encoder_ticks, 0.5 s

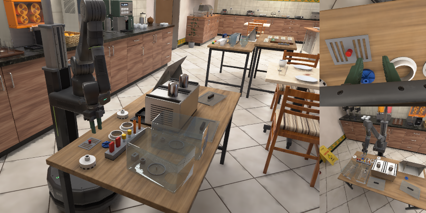R joints 32 47 113 10 16 -40, 338 -237 61, 9 0 -100, 3 100 1, 37. Torso joints 455. Base. Camera 1094 -1104 714, -38 83 -42, 90 43 4
2412,2585,3335,2166,2227,1589,37,455,0,0,2048

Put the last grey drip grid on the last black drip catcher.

2501,2630,3266,2150,2263,1490,37,455,0,0,2048
